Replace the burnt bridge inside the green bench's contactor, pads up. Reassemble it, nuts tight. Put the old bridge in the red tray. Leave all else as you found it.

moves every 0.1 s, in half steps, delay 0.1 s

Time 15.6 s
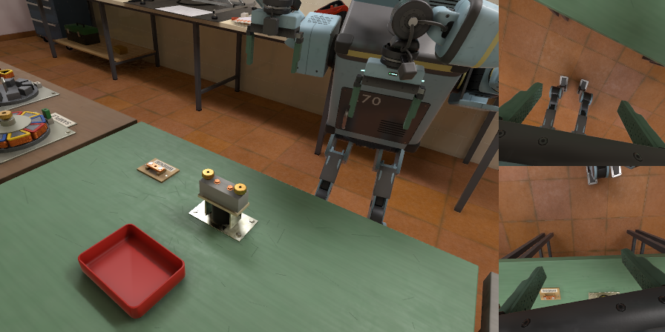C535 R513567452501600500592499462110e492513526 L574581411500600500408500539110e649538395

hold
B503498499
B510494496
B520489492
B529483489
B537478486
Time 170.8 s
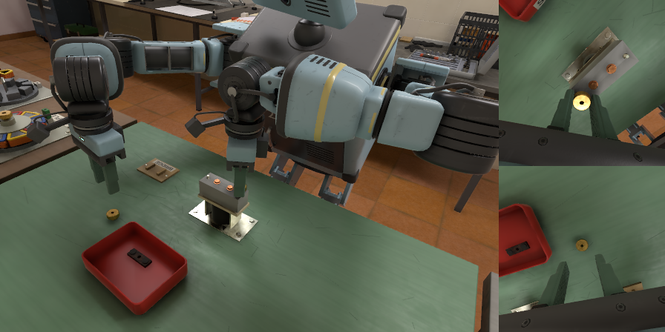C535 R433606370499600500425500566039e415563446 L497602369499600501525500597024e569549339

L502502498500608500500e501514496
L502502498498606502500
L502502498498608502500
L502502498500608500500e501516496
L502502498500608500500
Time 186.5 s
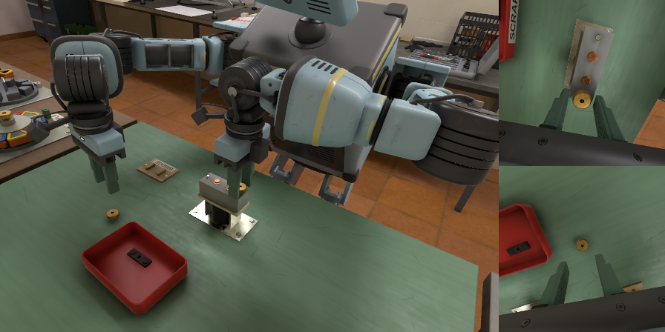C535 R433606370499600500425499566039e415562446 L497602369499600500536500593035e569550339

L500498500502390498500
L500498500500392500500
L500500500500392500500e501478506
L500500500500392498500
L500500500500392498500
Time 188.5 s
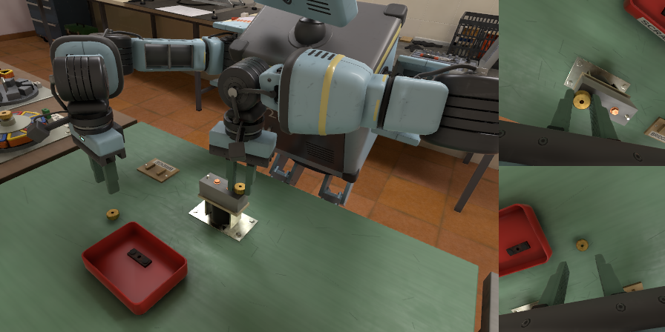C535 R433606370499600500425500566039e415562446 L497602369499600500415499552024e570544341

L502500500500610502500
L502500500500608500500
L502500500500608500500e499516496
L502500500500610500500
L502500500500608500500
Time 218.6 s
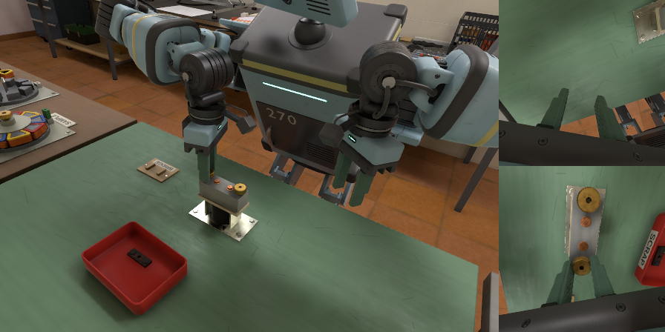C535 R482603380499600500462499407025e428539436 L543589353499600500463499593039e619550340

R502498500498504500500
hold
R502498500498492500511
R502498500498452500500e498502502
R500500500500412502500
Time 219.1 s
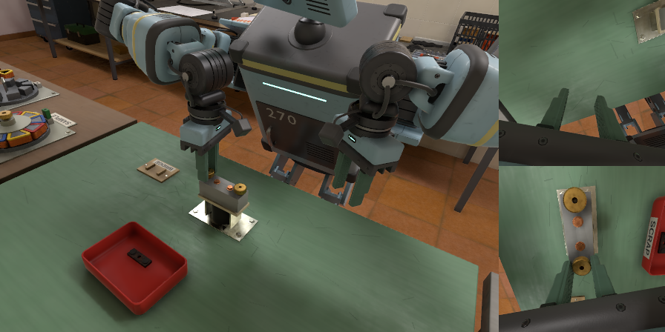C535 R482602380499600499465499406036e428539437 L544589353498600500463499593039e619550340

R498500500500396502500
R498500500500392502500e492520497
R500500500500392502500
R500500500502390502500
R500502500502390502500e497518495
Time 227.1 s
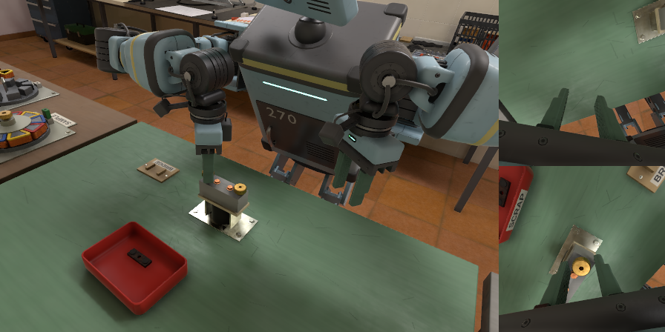C535 R482603380499600499464501593036e425557433 L544589353498600500463499593039e619550340

R500500500500390502500e500508498
R502500500500390500500
R500500502502392500500
R500500500502392502500e500508498
R500500500500390502500
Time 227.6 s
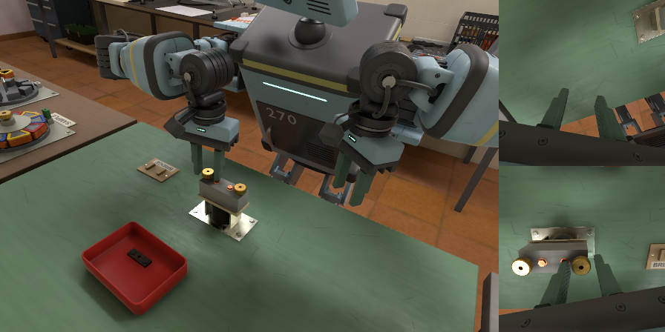C535 R482602380499600499401500517036e425560432 L544589353498600500463499593039e619549340

R500502500500390502500e503506496
R500502500502406502483
R500498500500484500500
R500498500498566498500
R500498500498602498500e499484504
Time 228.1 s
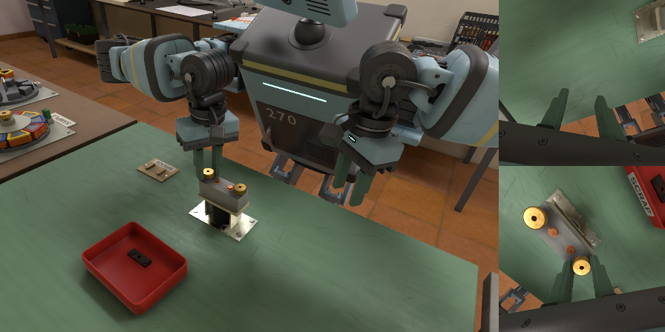C535 R482603380499600499408499461024e425561432 L544589353499600500463499593039e619550340

R500498500500610498500
R500498500500610498492
R500498500498608500500
R498498500498610498500e497486506
R498498500498608498500
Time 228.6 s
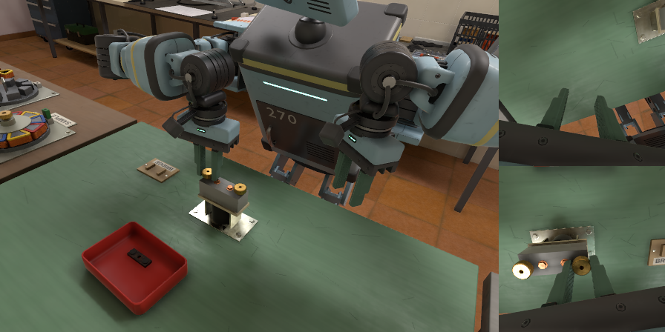C535 R482603380499600499419500559024e425558432 L544589353498600500463499593039e619549340

R498498500498610498500
R498498500498610498500e499484506
R498498502498610498500
R498498502498610498500
R498498502498610498500
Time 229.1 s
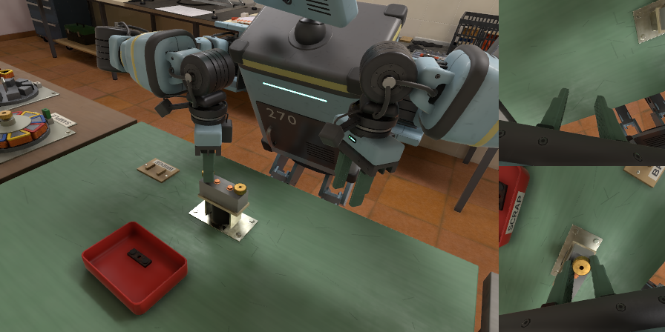C535 R483603380499600499510501600024e425554433 L544589353498600500463499593039e619550340

R498498502498610498500e501482504
R498498502500608500500
R497498504500608500500
R497498504498608498500e501486504
R497498504498610498500
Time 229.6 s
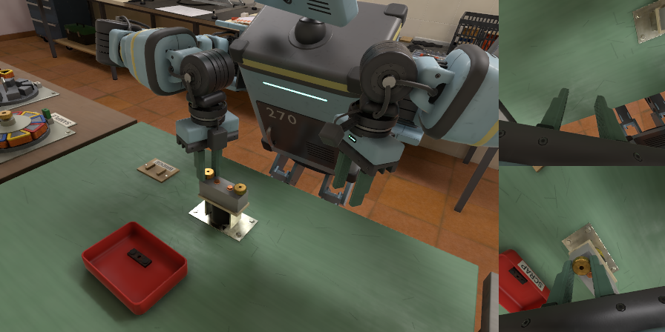C535 R482603379499600499591501542024e425551434 L544589353498600500463499593039e619550339

R499498504500610498500e503478505
R499498504500608498500
R499498504500608498500
R499498504501608496500
R500498502501610496500e503482505
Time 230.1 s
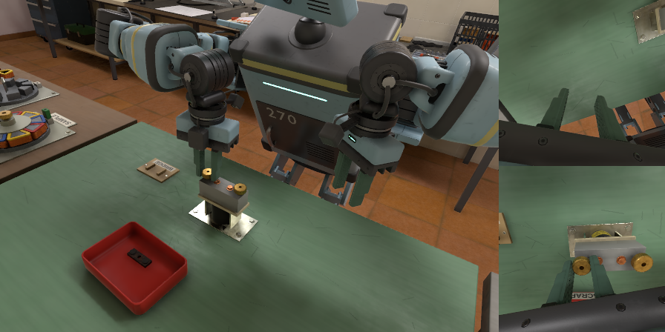C535 R482603380499600498583500444024e426546435 L544589353498600500463499593039e619550340

R502498502500608498500
R502498502498608498500e505476507
R502498502498608498500
R502498502498608498500
R502498500499602496500e505478507
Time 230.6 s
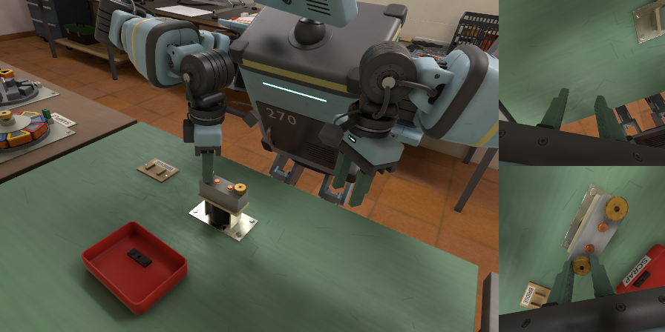C535 R482603380498600499494499400024e427541436 L544589353499600500463499593039e619550340

R502498500498562498500
R502498500498522500500
hold
hold
R502498500498454500511
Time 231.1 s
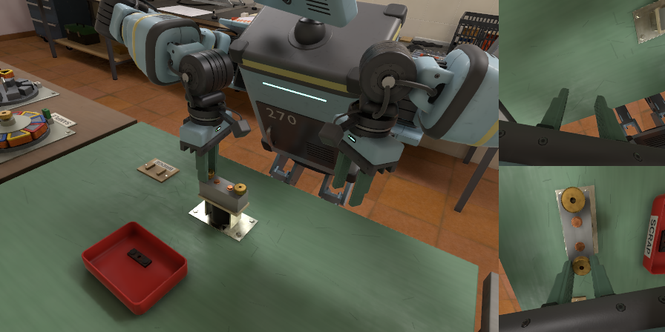C535 R482603380499600499456499410024e428539436 L543589353499600500463499593039e619550340

R502498500498408502500
R502498500500390502500e492520497
R500500500500390502500
R498500500500392502500
R498502500502390502500e497518495
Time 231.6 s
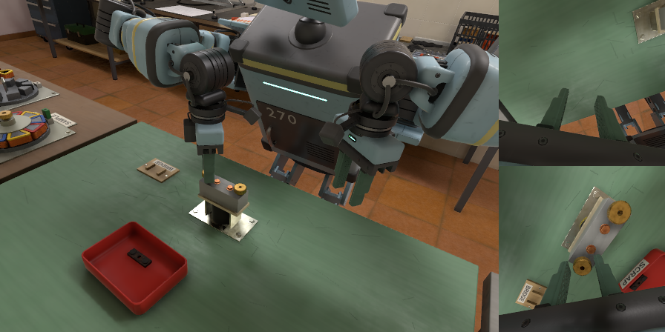C535 R482603380499600498540499408035e426545435 L544589353498600500463499593039e619550340

R500502500502392502500
R502500500500392502500
R500500500500392502500e496516497
R498500500502390502500
R498500500502390502500e498510498
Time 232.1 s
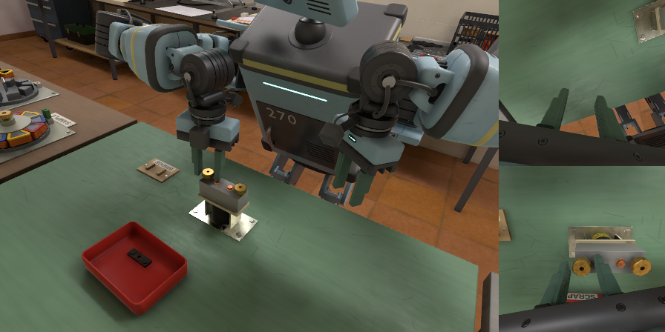C535 R482603380499600498599501487035e425549434 L544589353498600500463499593039e619549340

R500500500502392502500
R500500500500392502500
R502502500500392502500e499518496
R500500500502390502500
R500500500502390502500e501510496
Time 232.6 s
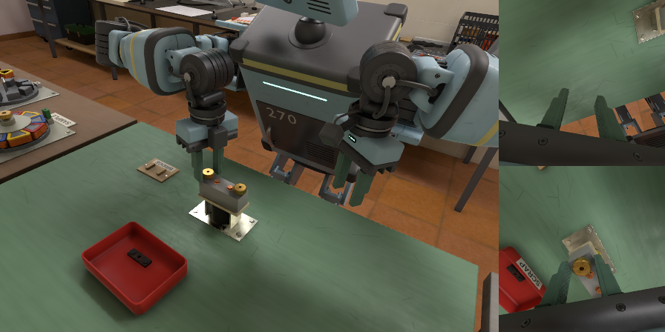C535 R482603380499600498562502579035e425554433 L544589353499600500463499593039e619550340

R500500500502392502500
R500500500500392502500
R500502500500390500500e499514496
R500500500502392502500
R500498500502392502500e500506498
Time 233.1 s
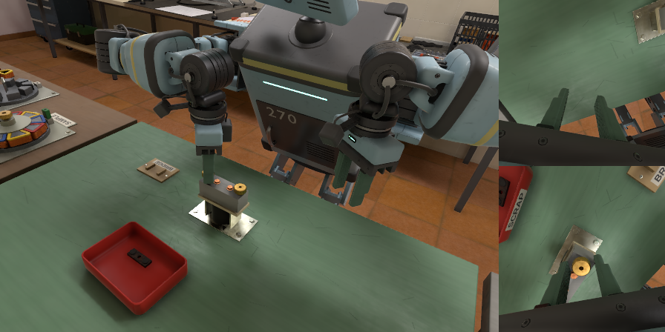C535 R482603380499600499464501593035e425557433 L544589353499600500463499593039e619550340

R504500503502390502500
R500502500500390502500
R500502500500392500500e498512500
R500500500502392500500
R500500500502390502500e500508498
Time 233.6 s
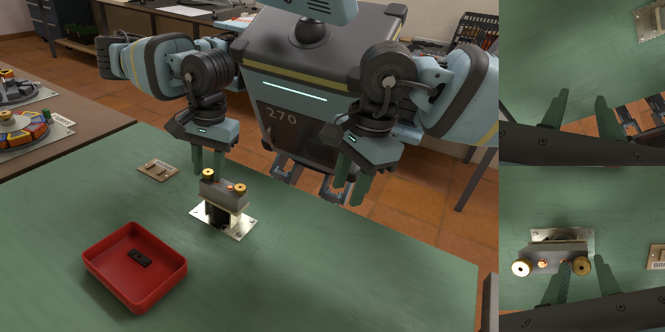C535 R482603380499600499401500517035e425560432 L544589353499600500463499593039e619550340

R500500500500390502500
R500500500500406502465e498504502
R500500500500482500500
R500500500500564498500
R500500500500604498500
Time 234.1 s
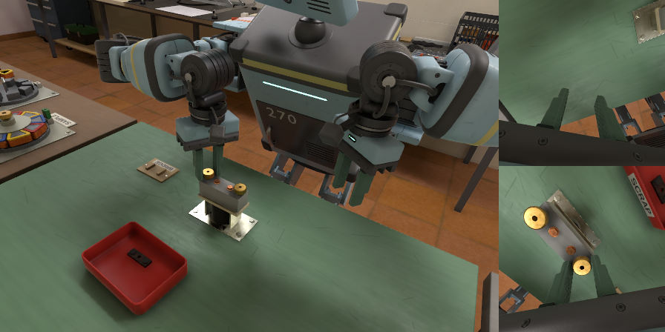C535 R482603380499600498408499461025e425561432 L543589353498600500463499593039e619549340

R500500500500610498500e500488502
R500500500498610498500
R498500498498610500500
R498500498498610500500e497486506
R496500497498610500500
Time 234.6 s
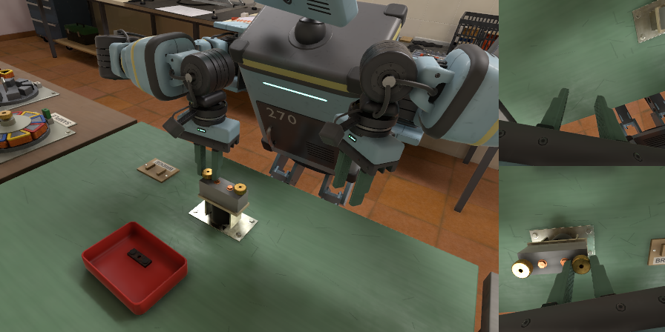C535 R483603380499600499419500559024e425558432 L544589353498600500463499593039e619550340

R496500497498610500500
R496500499498610500500e497488506
R494500499498612500500
R494500499498612500500e499484506
R494500501498610500500
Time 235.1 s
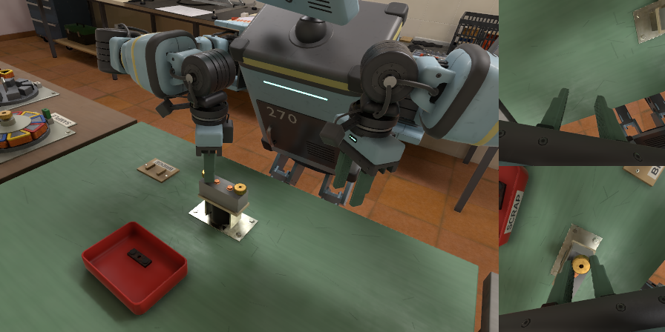C535 R483603380499600499509501600024e425555433 L544589353498600500463499593039e619549340

R494500503498610500500
R495500503498610500500e499480508
R495500505498610500500
R495500505500610500500
R497500506500608498500
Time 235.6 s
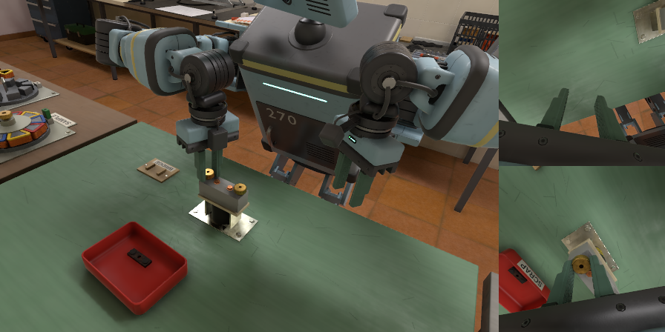C535 R483603379499600498591501542024e425551434 L544589353498600500463499593039e619550340

R497500508500610498500e501480506
R499500504500606498500
R500500498500472500500
hold
hold
